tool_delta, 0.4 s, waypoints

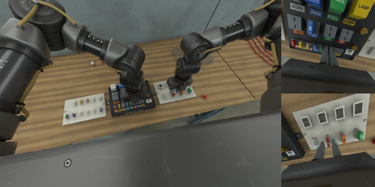R 191 551 315, 0 100 0, 97 0 22, 23. L -32 544 248, 0 100 0, 97 0 23, 4. Base. Camera 603, 0 88 48, 100 0 0

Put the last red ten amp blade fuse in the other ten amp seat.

R500500512500500500500 L500501498500500500496
